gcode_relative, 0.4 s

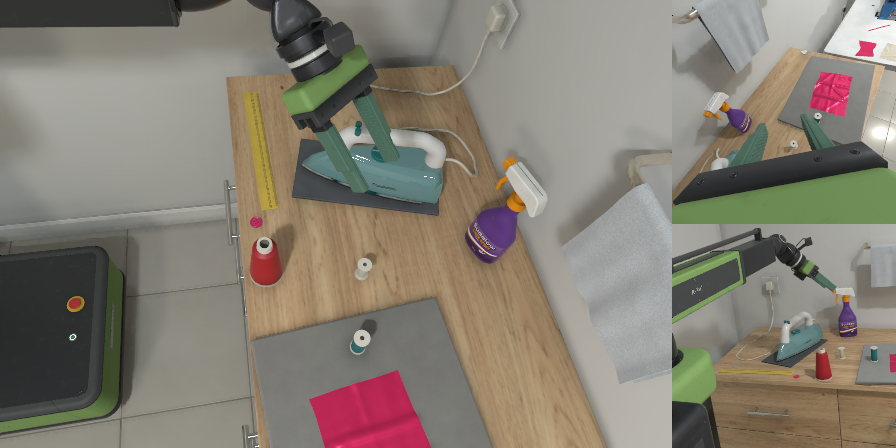R 900 -168 308, 46 -54 -71, -76 -65 0, 57. Camera 738 -515 813, 17 46 -87, 98 -17 10

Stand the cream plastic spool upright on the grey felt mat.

G91 G1 X-0.3 Y-0.1 Z-40.7 A0.2 B0.2 C0.0 S57.5
